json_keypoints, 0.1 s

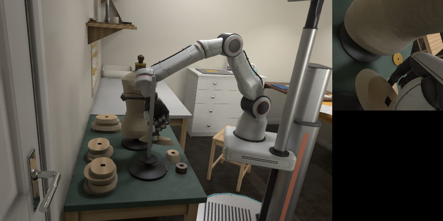R 515 251 109, -33 33 -89, 4 -93 -36, 50, tips 21 17 176, 21 114 178, 9 64 89, -15 61 80, -31 59 72. Base. Camera 289 1287 608, 17 -93 -32, -98 -21 8
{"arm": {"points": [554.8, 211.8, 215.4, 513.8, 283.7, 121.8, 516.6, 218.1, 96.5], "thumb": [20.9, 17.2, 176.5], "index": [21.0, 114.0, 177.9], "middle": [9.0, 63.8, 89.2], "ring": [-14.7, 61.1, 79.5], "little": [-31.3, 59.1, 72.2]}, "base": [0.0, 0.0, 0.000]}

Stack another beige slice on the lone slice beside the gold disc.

{"arm": {"points": [527.6, 196.0, 207.3, 494.8, 260.8, 108.0, 489.0, 209.0, 91.2], "thumb": [22.5, 42.7, 172.8], "index": [23.3, 89.4, 174.2], "middle": [9.0, 63.4, 89.0], "ring": [-15.0, 61.6, 79.1], "little": [-30.6, 59.0, 72.2]}}
